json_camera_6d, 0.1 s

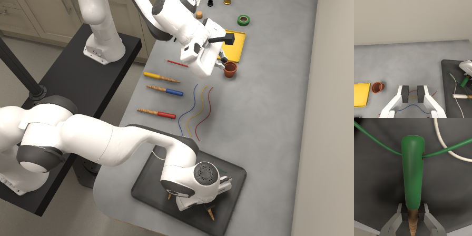R 98 294 1092, 6 48 87, 92 -37 14, 15. L 153 -187 995, 74 53 42, -35 83 -43, 14. Camera 1124, -6 -48 -87
{"right": {"position": [0.098, 0.294, 1.092], "rotation": [-0.387, -0.796, 0.465, 0.920, -0.365, 0.141], "gripper": 0.015}, "left": {"position": [0.153, -0.187, 0.995], "rotation": [0.580, -0.172, -0.796, -0.347, 0.832, -0.432], "gripper": 0.014}}

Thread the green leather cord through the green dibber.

{"right": {"position": [0.098, 0.295, 1.095], "rotation": [-0.387, -0.796, 0.465, 0.920, -0.365, 0.142], "gripper": 0.000}, "left": {"position": [0.153, -0.187, 0.995], "rotation": [0.580, -0.173, -0.796, -0.347, 0.832, -0.433], "gripper": 0.014}}
